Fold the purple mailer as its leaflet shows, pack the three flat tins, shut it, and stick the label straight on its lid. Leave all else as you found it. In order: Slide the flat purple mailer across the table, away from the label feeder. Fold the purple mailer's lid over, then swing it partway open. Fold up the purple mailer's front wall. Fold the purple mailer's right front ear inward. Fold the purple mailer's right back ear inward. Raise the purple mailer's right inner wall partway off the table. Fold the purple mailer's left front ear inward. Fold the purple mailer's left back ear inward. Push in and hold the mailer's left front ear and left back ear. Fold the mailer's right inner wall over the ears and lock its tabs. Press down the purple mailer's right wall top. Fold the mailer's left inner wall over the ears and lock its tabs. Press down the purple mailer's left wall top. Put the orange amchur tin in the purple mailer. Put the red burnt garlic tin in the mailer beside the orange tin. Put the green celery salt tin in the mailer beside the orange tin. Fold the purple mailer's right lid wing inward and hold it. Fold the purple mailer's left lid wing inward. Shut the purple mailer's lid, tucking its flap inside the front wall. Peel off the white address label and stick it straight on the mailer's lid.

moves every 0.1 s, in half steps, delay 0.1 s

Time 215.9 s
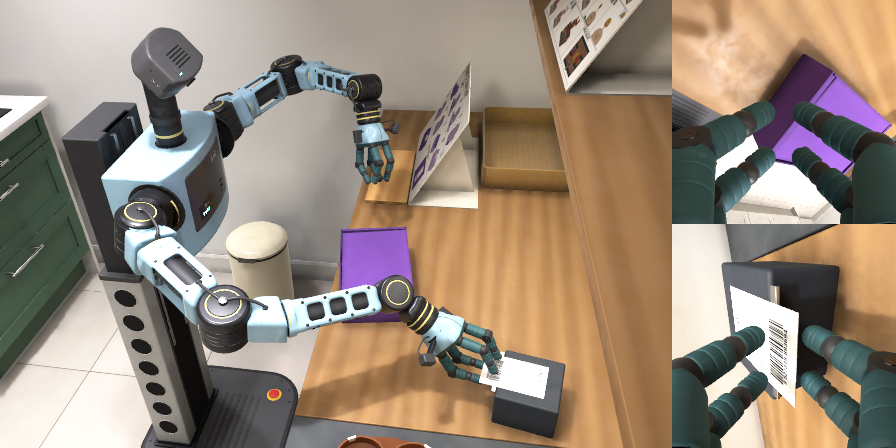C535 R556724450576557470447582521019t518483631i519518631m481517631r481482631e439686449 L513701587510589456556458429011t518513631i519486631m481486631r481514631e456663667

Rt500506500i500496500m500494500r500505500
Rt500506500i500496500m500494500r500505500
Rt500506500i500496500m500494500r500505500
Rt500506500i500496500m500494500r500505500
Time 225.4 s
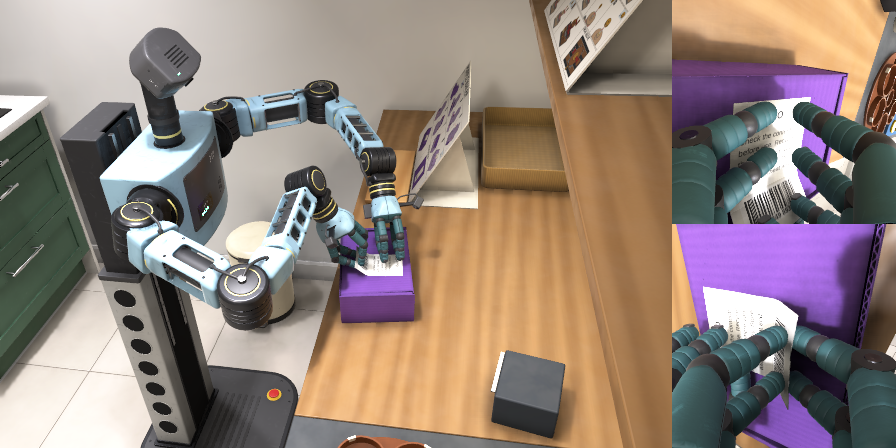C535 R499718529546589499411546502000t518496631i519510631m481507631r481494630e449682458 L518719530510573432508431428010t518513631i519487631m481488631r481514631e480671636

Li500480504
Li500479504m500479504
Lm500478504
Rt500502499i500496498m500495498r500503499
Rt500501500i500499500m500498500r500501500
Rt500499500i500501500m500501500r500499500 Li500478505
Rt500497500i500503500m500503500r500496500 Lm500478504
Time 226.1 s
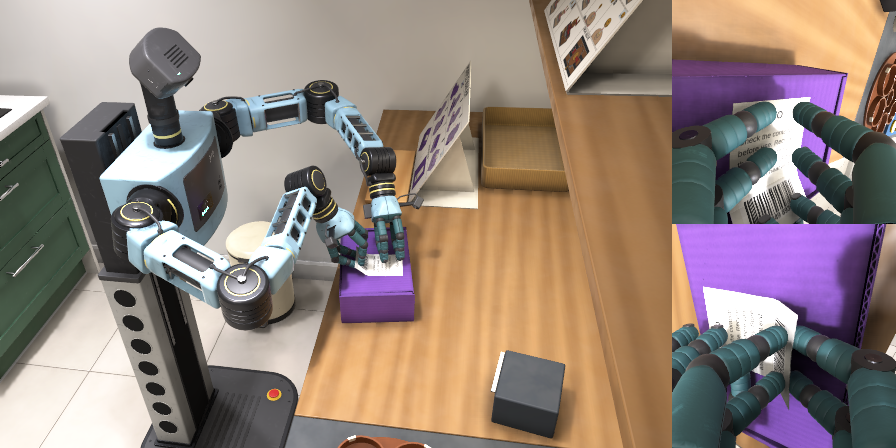C535 R499718529546589499411546502000t518495631i519511631m481508632r481493631e449682458 L518719530510572432508431428010t518513631i519487631m481487631r481514631e480671636

Rt500494500i500505500m500505500r500494500 Lm500477504
R502502500t500490500i500507500m500507499r500492500 Li500478504
Rt500493500i500504500m500507499r500496500
Ri500499500m500506499
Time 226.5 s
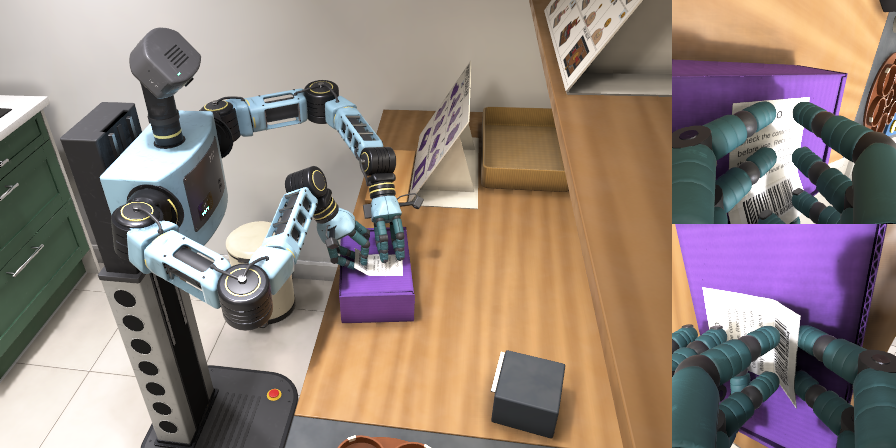C535 R499718528546589499411546502014t518487631i519516631m481513631r481487631e449683458 L518719530510572432508431428010t518513631i519487631m481487631r481514631e480671636

hold
R492498500
R486498501i500499500 Li500477505m500477504
R482498499
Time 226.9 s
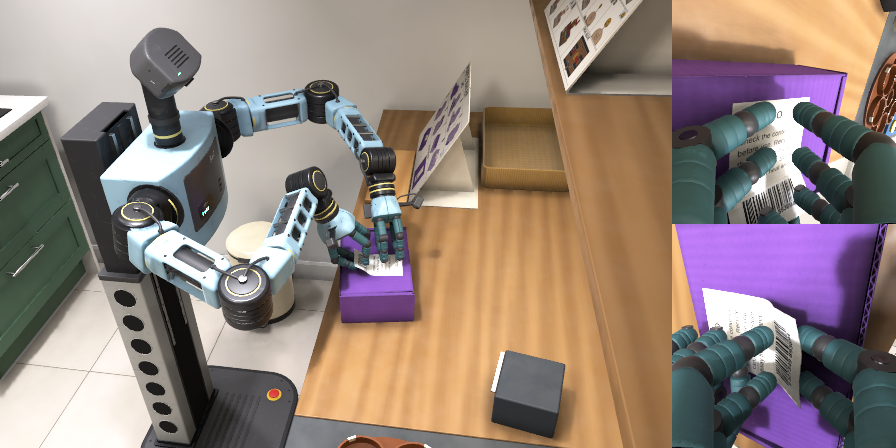C535 R499719528546589499411546502012t518486631i519514631m481515630r481487631e449683458 L518719530510573432508431428010t518513631i519487631m481487631r481514631e480670636

R478498500m500502501 Lm500476504
R480500500m500498501 Li500477504
R484502501
R488500500
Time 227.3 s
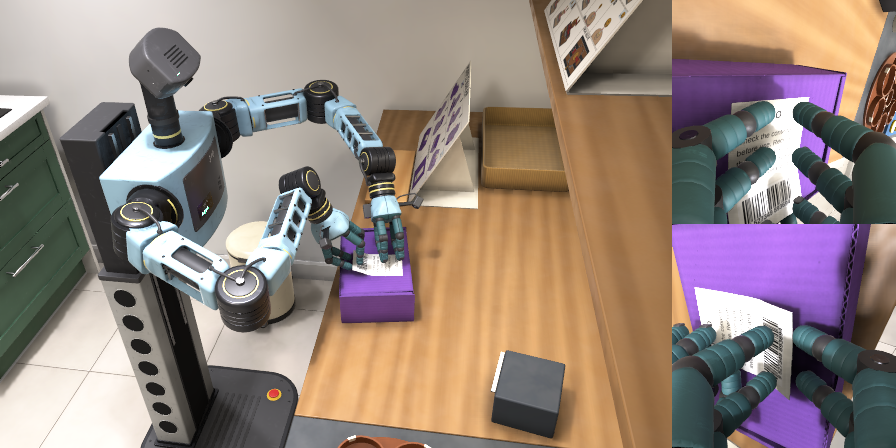C535 R495718528546589499411546502012t518486631i519514631m481515631r481487631e448683457 L518719530510572432508431428011t518513631i519486631m481486631r481514631e480671636

hold
R498500500
hold
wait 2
R498490500499500486500e497490493
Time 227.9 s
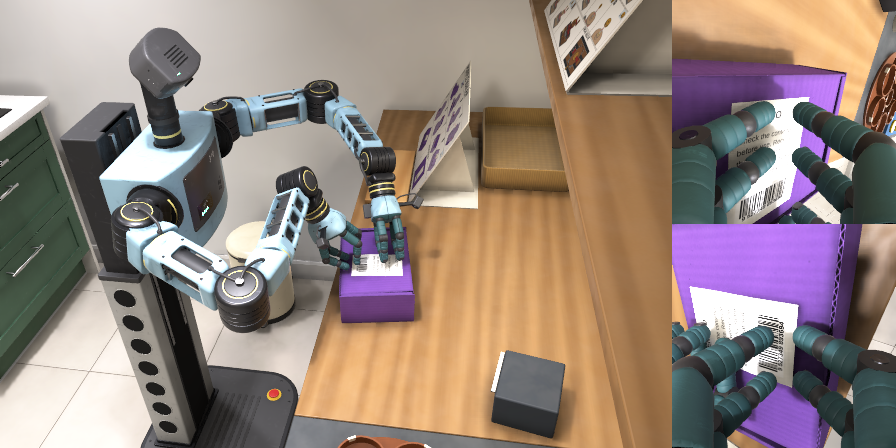C535 R494718528546589499411546502012t518486631i519514631m481514631r481487631e448683457 L518719530510572432508431428011t518513631i519486631m481486631r481514631e480671636

R494478501499500472500
R494466499498500460500
R500464500500500457500
R522468500500500467500
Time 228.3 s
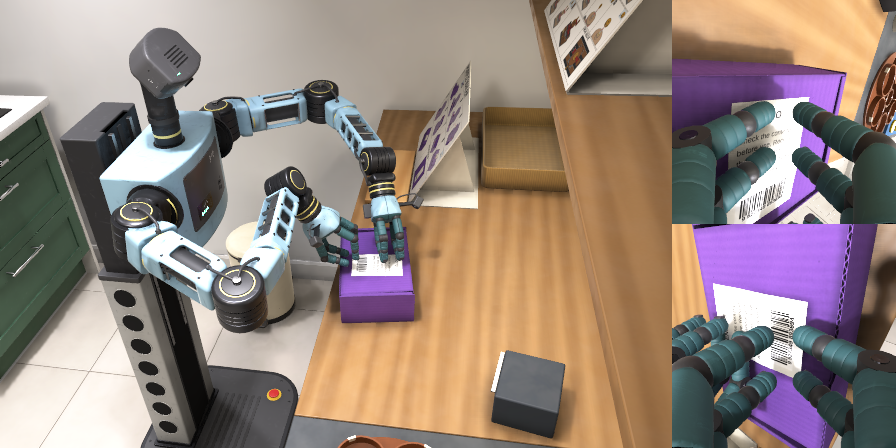C535 R494714528561579498421561501012t518486631i519514631m481514631r481487631e446681455 L518719530510572432508431428011t518513631i519486631m481486631r481514631e480671636

R547478499500500478500
R559498499
R559520499
R545536500 Li500477504
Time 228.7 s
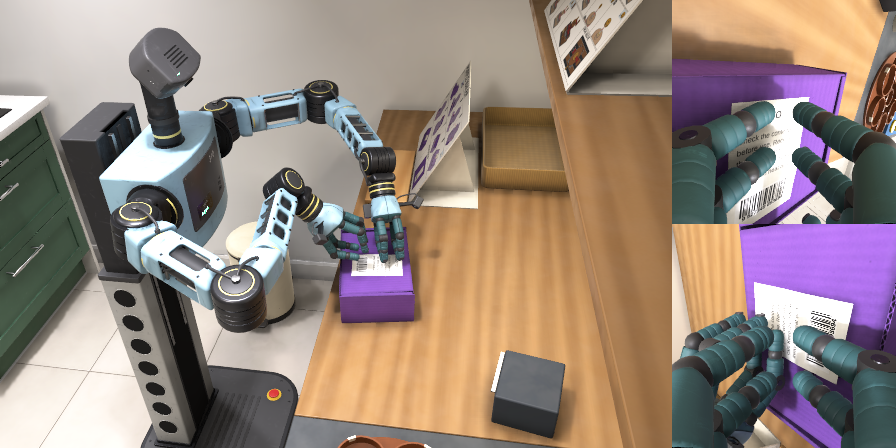C535 R502712528569573498427569502012t518486631i519514631m481514631r481487631e447681456 L518719530510572432508431428011t518513631i519486631m481486631r481514631e480671636

R533542500
R518540501
R506534501
R492524500
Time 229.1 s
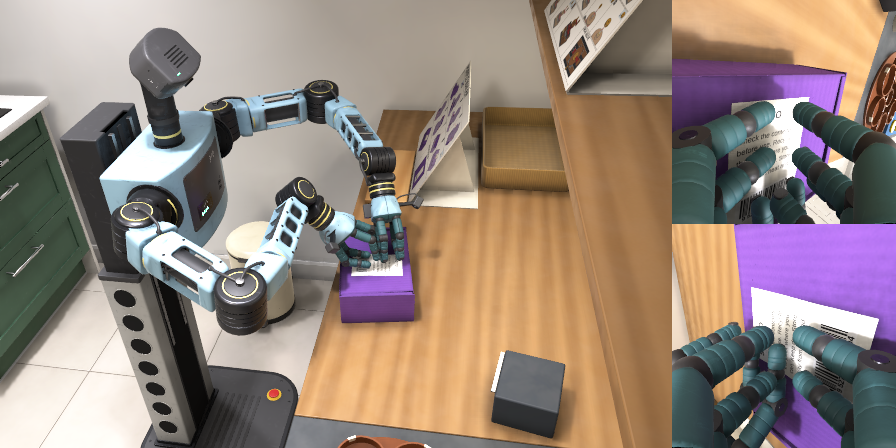C535 R506718528569573498427569501012t518486631i519514631m481514631r481487631e447684456 L518719530510572432508431428011t518513631i519486631m481486631r481514631e480671636

R480516500
R470510502
R465508500
R465508500i500503501
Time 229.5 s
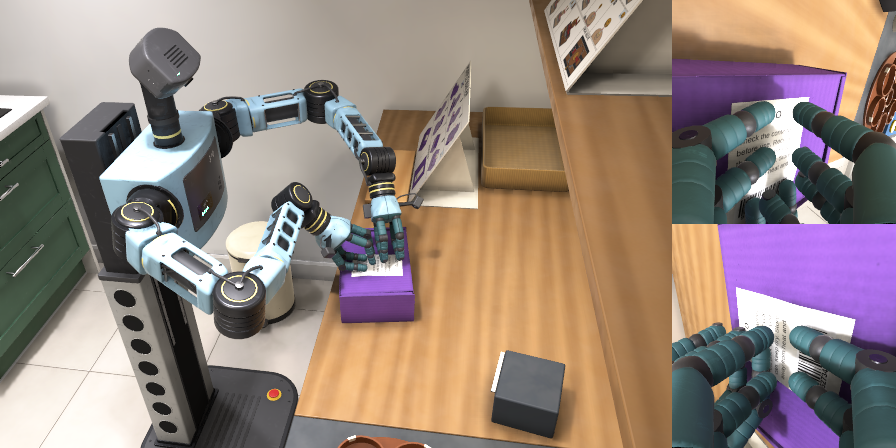C535 R502720528569572498428569502010t518486631i519512630m481511630r481487631e446685455 L518719530510572432508431428011t518513631i519486631m481486631r481514631e480671636

R472508501m500504501 L498520502
R482508501i500504501m500505501 L492518501
R490506500i500504502 L486516503
Ri500505502m500506502 L478516502
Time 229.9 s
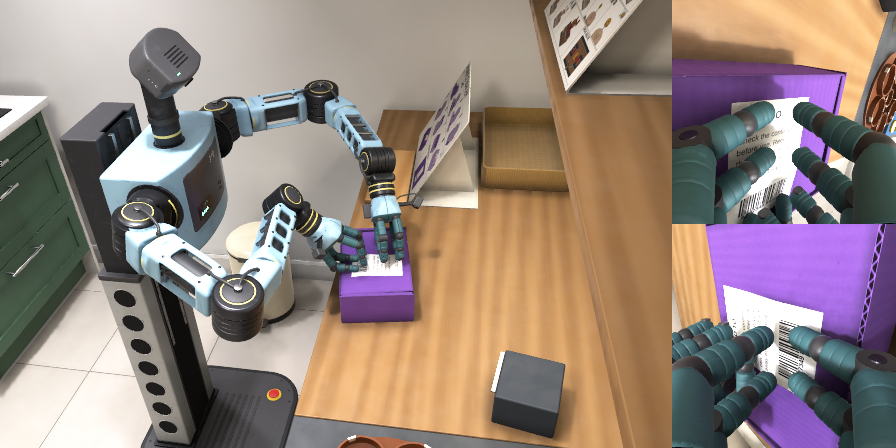C535 R498720528569572498428569502009t518486631i519511630m481510630r481487631e445685455 L518719530510572432508431428011t518513631i519486631m481486631r481514631e480670636

Ri500506502m500507502 L470516504
Ri500507503m500508503 L464516503i500477503
Ri500508503m500509503 L465518500
Ri500508503m500509503 L473518499
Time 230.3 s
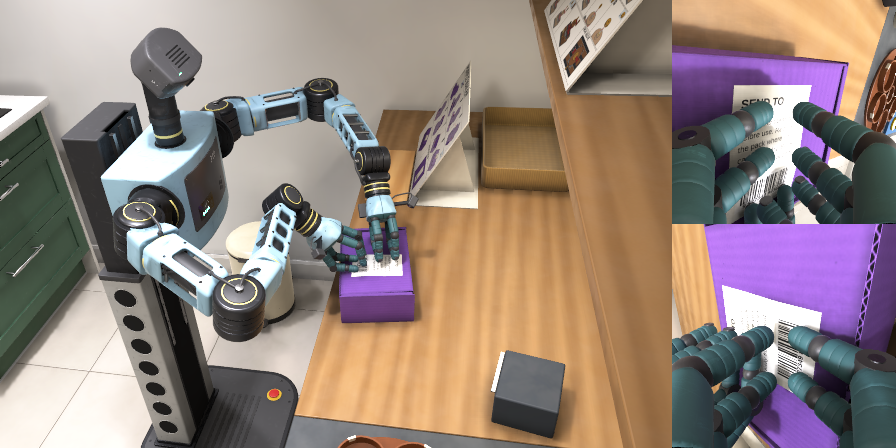C535 R498720528569572498428569502009t518486631i519511630m481511630r481487631e445685455 L514719530510572432508431428012t518513631i519485631m481485631r481514631e479669638

Ri500509503m500509503 Li500479503m500478503
Rm500510503 Lm500479503
Li500480504
Ri500509503m500510503 Lm500480503
Ri500510503m500511503 Li500481504m500481504
R495494497t500489500i500523501m500524501r500488500 L492508501t500512500i500468501m500468500r500512500
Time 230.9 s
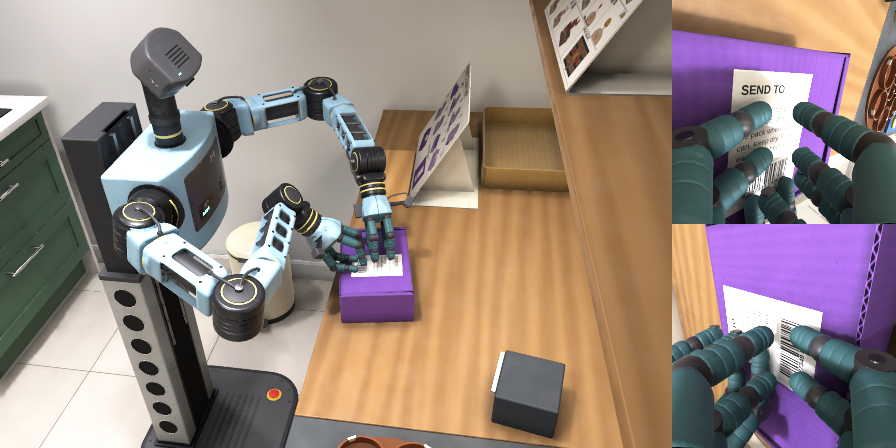C535 R498720528569572498428569502010t518486631i519512631m481512631r481487631e445685455 L513719530510572432507431428013t518513631i519484631m481484631r481514631e479669638

R490476492t500483500i500532500m500533500r500483501 L493490505t500518500i500460498m500460498r500517500
R488456478501500504500t500485500i500534498m500535498r500484500 L492468520i500458497m500458497
R488442458500500510500i500530497m500530498r500490500e477464464 L494452542i500461496m500462496
R499436431500500520500i500518498m500518498e462454450 L492444567i500469495m500470495
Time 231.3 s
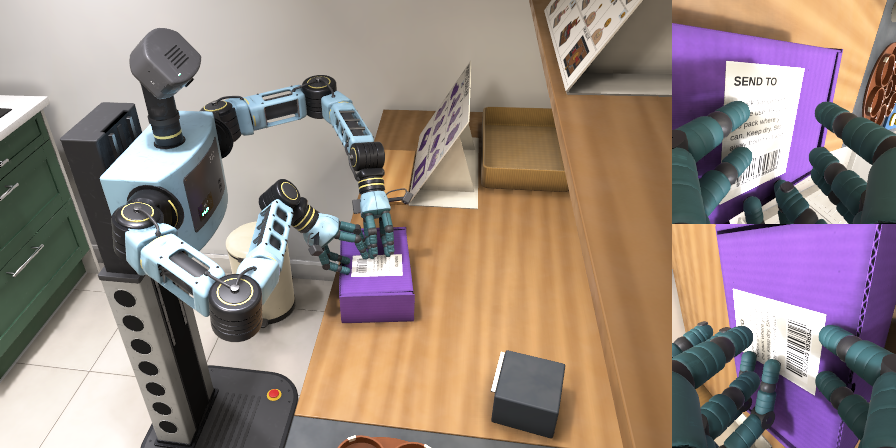C535 R497715525568574499426568502055t518470631i519541630m481542630r481471631e444683452 L512714532509573432508432427056t518530631i519458631m481458631r481529631e478668640

R508436405500500531500i500496500m500497500 L487440592i500481496m500482496
R515442385501500536500i500486502m500486502 L480438608i500507501m500511502
R517446375502500540500i500485502m500484502 L478440618i500523504m500524504
R519450374502500540500i500490501 L477446616i500526503m500526503
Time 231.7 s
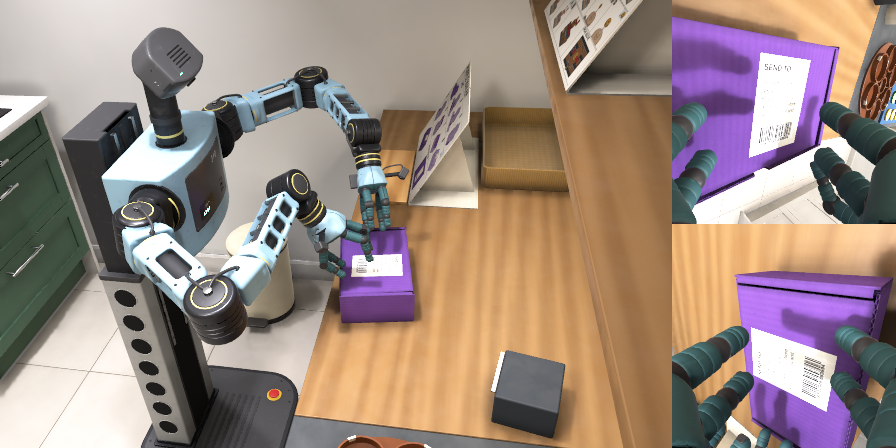C535 R499705509553585499415553502051t518469631i519536631m481537631r481469631e435676443 L510705548510573432508431428066t518531631i519449630m481451630r481531631e470665654

R520454378502500540500m500494500 L478450612i500519502
R519460395500500535500i500497500 L482458597i500511500m500509500
R513468418501500528500 L486466576
R508480446499500518500 L489476551
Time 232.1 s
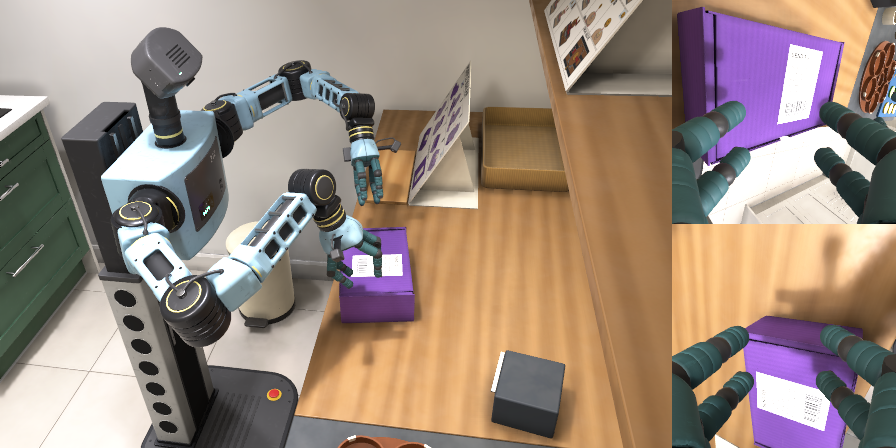C535 R502699491535594500406535502046t518469631i519531631m481531631r481469631e431672440 L507697564510573432508431428047t518531631i519468631m481468631r481531631e460666665

R502488469 L493488528
hold
hold
hold
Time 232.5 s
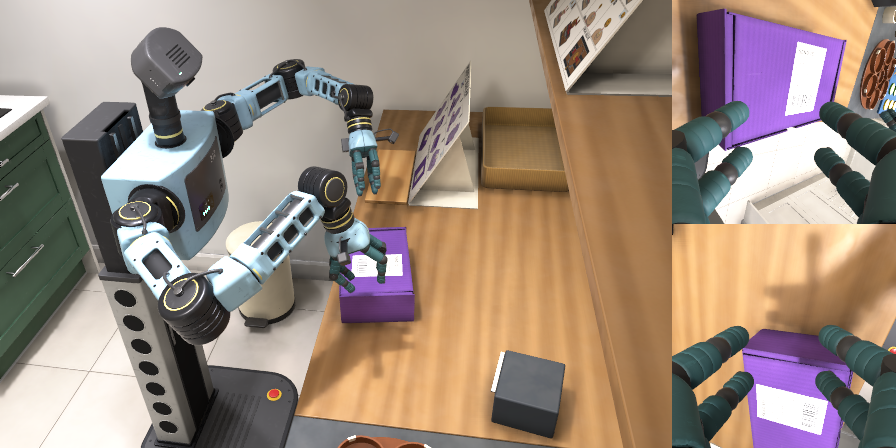C535 R502698487531595500405531502046t518469631i519531631m481531631r481469631e431671440 L507696568509573432508432427046t518531631i519469631m481469631r481531631e457666667

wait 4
R496500501
hold
hold
hold
L498498500
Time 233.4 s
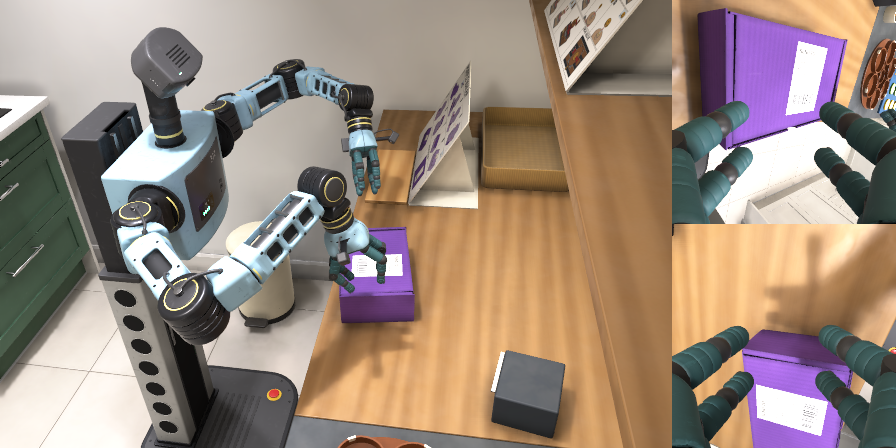C535 R502698487531595499405531502046t518469631i519531631m481531631r481469631e431671440 L507696568509573432508432427046t518531631i519469631m481469631r481531631e457666667

hold
hold
hold
hold
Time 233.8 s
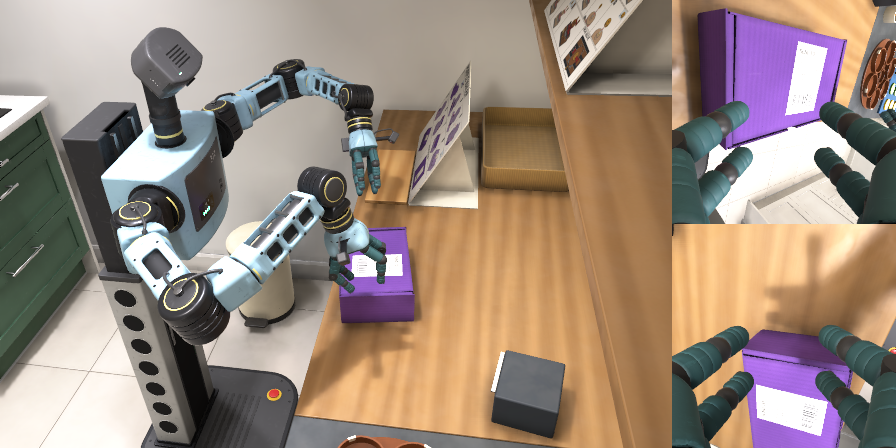C535 R502698487531595499405531502046t518469631i519531631m481531631r481469631e431671440 L507696568509573432508432427046t518531631i519469631m481469631r481531631e457666667

hold
hold
hold
hold
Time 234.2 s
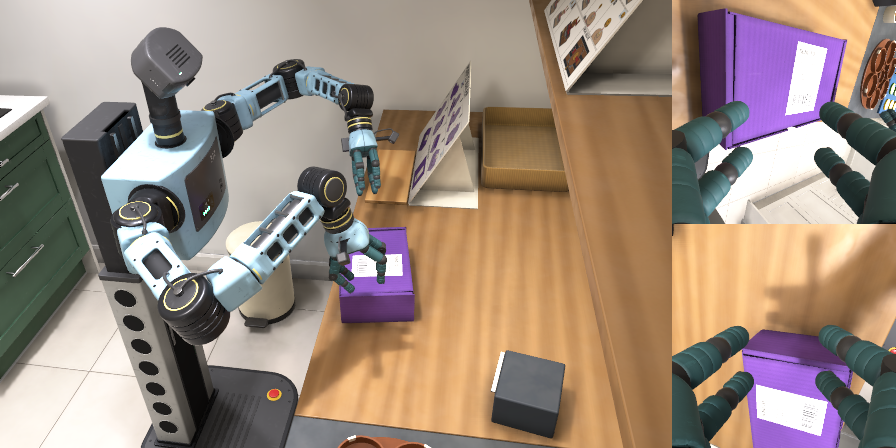C535 R502698487531595499405531502046t518469631i519531631m481531631r481469631e431671440 L507696568509573432508432427046t518531631i519469631m481469631r481531631e457666667

done
